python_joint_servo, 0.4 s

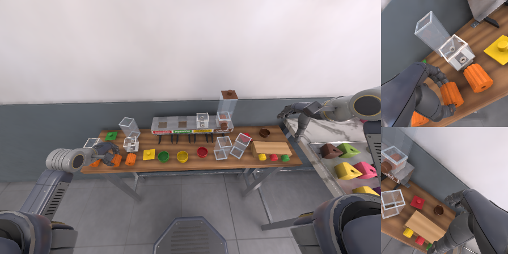R joints 86 70 -57 112 71 -91 13, 420 -387 1045, 0 0 -100, 100 0 0, 96, tips 15 -12 123, 21 106 124, 4 106 125, -13 107 122, -28 104 102. L joints 99 46 -93 110 42 -65 9, 426 352 842, 0 0 -100, -100 0 0, 41, tips 15 -18 124, 24 -75 125, 7 -75 125, -10 -40 63, -21 -39 57. Torso joints 562. Base. Camera 110 -4 1420, 65 -3 -76, -4 -100 0
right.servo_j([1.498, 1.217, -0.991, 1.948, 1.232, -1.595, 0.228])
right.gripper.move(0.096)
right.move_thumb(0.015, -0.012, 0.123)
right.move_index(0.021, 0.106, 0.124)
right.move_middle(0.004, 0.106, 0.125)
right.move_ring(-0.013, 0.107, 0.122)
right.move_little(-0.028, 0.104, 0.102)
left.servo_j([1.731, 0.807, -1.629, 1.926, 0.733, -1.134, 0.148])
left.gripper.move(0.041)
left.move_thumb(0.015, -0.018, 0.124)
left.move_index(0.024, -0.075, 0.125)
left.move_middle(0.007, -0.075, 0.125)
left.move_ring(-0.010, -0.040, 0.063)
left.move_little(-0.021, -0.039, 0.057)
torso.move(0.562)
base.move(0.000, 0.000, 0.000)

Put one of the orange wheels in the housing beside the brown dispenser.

right.servo_j([1.498, 1.218, -0.989, 1.947, 1.234, -1.596, 0.228])
left.servo_j([1.629, 0.873, -1.522, 2.072, 0.752, -1.285, 0.303])
left.gripper.move(0.026)
left.move_thumb(0.016, -0.038, 0.120)
left.move_index(0.023, -0.064, 0.123)
left.move_middle(0.006, -0.064, 0.122)
left.move_ring(-0.010, -0.040, 0.059)
left.move_little(-0.020, -0.040, 0.054)
